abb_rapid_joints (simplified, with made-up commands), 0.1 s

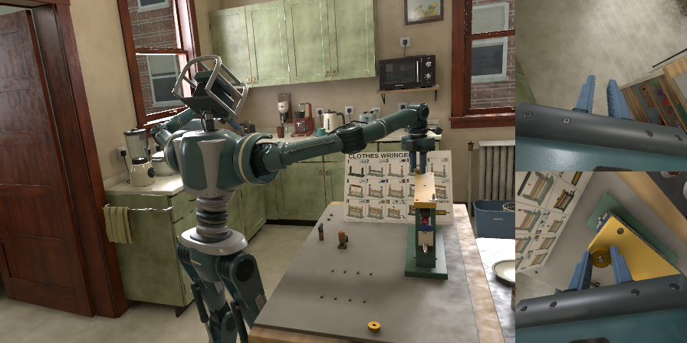R joints 114 64 -109 51 -84 99 3, 472 -596 261, 0 0 -100, -30 -95 0, 29. L joints 118 73 -92 96 -86 75 10, 531 392 386, 63 -16 -76, -25 -97 0, 20. Torso joints 490. Base. Camera -951 -1201 655, 69 69 -23, 69 -72 -10
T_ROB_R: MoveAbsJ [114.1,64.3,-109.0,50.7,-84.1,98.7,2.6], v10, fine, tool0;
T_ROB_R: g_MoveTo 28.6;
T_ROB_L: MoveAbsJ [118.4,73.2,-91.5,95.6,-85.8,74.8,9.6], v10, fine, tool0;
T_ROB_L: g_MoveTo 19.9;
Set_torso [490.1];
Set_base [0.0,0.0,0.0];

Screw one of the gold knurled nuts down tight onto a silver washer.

T_ROB_R: MoveAbsJ [113.8,64.2,-108.6,50.6,-84.3,98.8,18.0], v20, fine, tool0;
T_ROB_R: g_MoveTo 21.2;
Set_base [-0.1,0.0,0.0];
